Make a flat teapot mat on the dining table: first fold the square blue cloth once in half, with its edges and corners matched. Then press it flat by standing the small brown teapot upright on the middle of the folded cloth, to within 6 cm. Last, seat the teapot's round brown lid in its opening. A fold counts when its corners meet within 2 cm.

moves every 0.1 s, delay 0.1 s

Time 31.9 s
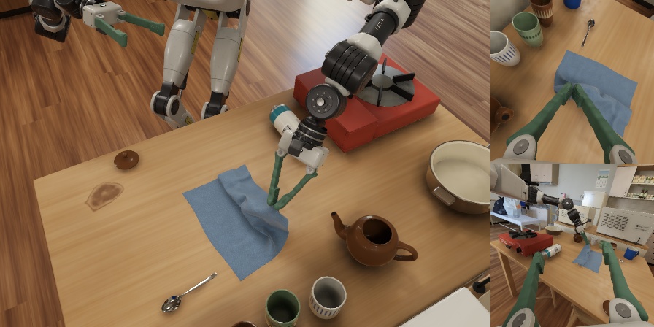C551 R437639471583507444448470420124e336682558 L515686370460580455424500565002e590613464

R514512489504502502485 L501500499500504499500
R522519483506503503500 L502500498501504500500
R528525478507504503478 L502500498501504500500
R531529476509504504500 L502500498501504499500
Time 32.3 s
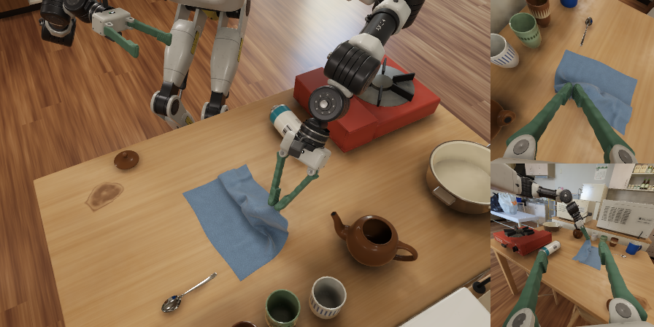C551 R445647464580514442446474420099e345685551 L515686370458580458428500570002e589613463

R532530475509504504489 L501500499500504499500
R532529474509505505500 L501500498500504499500
R533529475509505505486 L502500498501504500500
R532529475509505505500 L502499498501504500500
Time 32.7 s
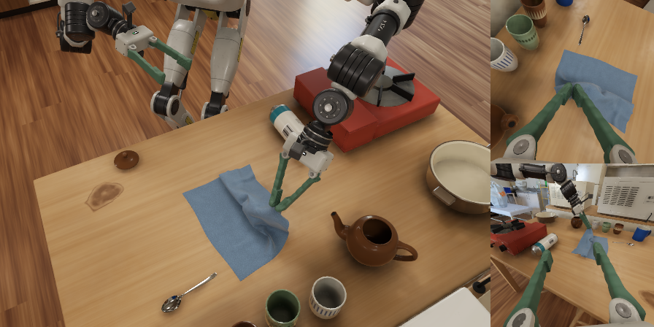C551 R461661452575528440442483420077e361687543 L516686369456581461433500574002e588613462

R532530475509505504486 L501500499500504499500
R532530475509504504500 L501500499500504499500
R532530475509504505486e536497483 L502500499501503499500
R532530474509505505500 L501500499501502500500e498497497
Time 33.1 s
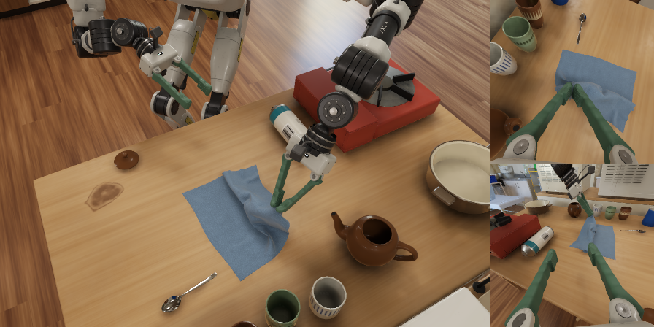C551 R473672442570539440439489422059e376687535 L516686369456582463437500577002e587613461

R532530475510505504486e525490477 Le500496499
R532529475509505504500e512482466
R531529475509505504487e511479463
R530528476509505504500e514476463
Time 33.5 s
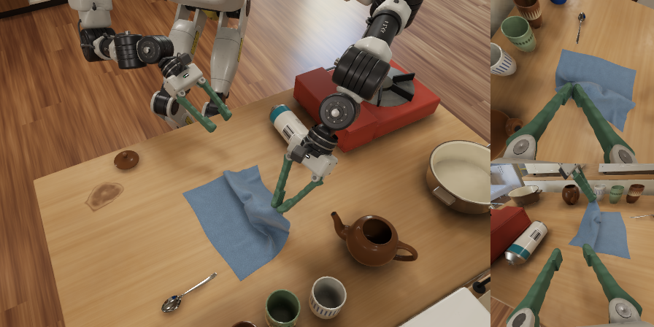C551 R487685431563551442434496425038e384680523 L516686369455582464437500578002e587611461

R528526477508505504493e517476466
R522520481506504503500e515478473
R515515487504502502500e510482480
R507507493502501501500e504489488
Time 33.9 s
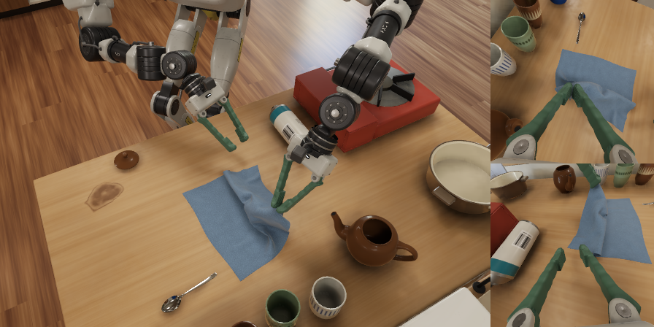C551 R496694423558560444431500428031e390671511 L517686369455582464437500578002e587611461

R502502498 L500500500
hold
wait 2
Re496496495
Re492491489
